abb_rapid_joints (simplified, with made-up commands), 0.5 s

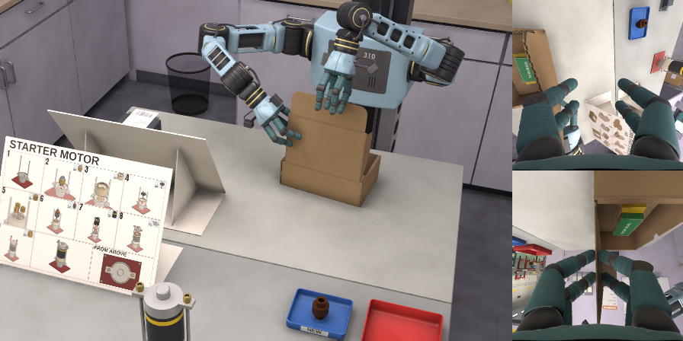R joints 100 44 -93 89 -42 59 34, 522 -41 161, 0 79 -61, -100 0 0, 0, tips 19 -8 127, 19 7 127, -19 11 127, -19 -8 128. L joints 117 13 -79 60 88 -100 -134, 586 67 316, 42 -4 -91, 91 -1 42, 54, tips 19 35 131, 19 -35 131, -19 -36 131, -19 35 131. Torso joints 601. Base. Camera 2009 495 1124, -76 -33 -56, -42 91 3
T_ROB_R: MoveAbsJ [100.0,44.5,-93.4,89.1,-42.2,58.8,34.2], v10, fine, tool0;
T_ROB_R: g_MoveTo 0.0;
T_ROB_R: Set_thumb [18.8,-7.9,127.5];
T_ROB_R: Set_index [18.6,6.9,127.0];
T_ROB_R: Set_middle [-18.6,10.7,126.5];
T_ROB_R: Set_ring [-18.6,-7.5,127.9];
T_ROB_L: MoveAbsJ [117.4,13.4,-78.7,59.9,87.8,-99.9,-134.2], v10, fine, tool0;
T_ROB_L: g_MoveTo 54.1;
T_ROB_L: Set_thumb [19.0,35.2,130.8];
T_ROB_L: Set_index [18.6,-35.1,130.8];
T_ROB_L: Set_middle [-18.6,-36.0,131.0];
T_ROB_L: Set_ring [-18.6,35.1,131.1];
Set_torso [600.7];
Set_base [0.0,0.0,0.0];

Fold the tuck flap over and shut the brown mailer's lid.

T_ROB_R: MoveAbsJ [100.6,50.5,-94.3,100.4,-49.1,49.6,33.1], v100, fine, tool0;
T_ROB_R: Set_thumb [18.9,4.1,121.4];
T_ROB_R: Set_index [18.6,-13.1,116.0];
T_ROB_R: Set_middle [-18.6,-7.2,115.6];
T_ROB_R: Set_ring [-18.6,12.7,115.8];
T_ROB_L: MoveAbsJ [117.9,21.3,-77.1,90.0,89.9,-102.3,-112.2], v300, fine, tool0;
T_ROB_L: g_MoveTo 54.4;
T_ROB_L: Set_thumb [18.9,35.3,130.8];
T_ROB_L: Set_index [18.6,-34.9,130.5];
T_ROB_L: Set_middle [-18.6,-35.7,131.0];
T_ROB_L: Set_ring [-18.6,35.4,131.1];
Set_torso [601.5];
Set_base [0.1,0.1,0.0];
